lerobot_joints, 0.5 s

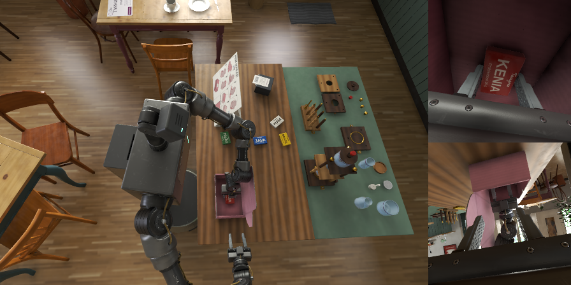R joints 46 57 -72 87 -53 37 15, 417 -266 955, -14 86 -50, -99 -16 -1, 56. L joints 57 2 -107 82 -54 -30 82, 376 -36 802, 4 -19 -98, 99 15 1, 55. Torso joints 895. Base. Camera 249 -296 2249, -1 38 -92, 99 12 4
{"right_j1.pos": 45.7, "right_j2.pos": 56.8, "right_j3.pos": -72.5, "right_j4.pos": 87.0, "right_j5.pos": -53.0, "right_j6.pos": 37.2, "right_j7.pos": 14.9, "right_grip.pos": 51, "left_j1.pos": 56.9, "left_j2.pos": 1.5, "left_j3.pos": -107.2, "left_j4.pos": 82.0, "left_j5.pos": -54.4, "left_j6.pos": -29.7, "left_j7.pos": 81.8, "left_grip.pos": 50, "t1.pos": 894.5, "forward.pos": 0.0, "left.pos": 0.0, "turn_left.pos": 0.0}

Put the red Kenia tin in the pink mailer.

{"right_j1.pos": 45.7, "right_j2.pos": 56.8, "right_j3.pos": -72.5, "right_j4.pos": 87.0, "right_j5.pos": -53.1, "right_j6.pos": 37.3, "right_j7.pos": 14.9, "right_grip.pos": 51, "left_j1.pos": 56.8, "left_j2.pos": 1.7, "left_j3.pos": -107.2, "left_j4.pos": 81.6, "left_j5.pos": -54.3, "left_j6.pos": -29.1, "left_j7.pos": 81.4, "left_grip.pos": 62, "t1.pos": 894.1, "forward.pos": 0.0, "left.pos": 0.0, "turn_left.pos": 0.0}
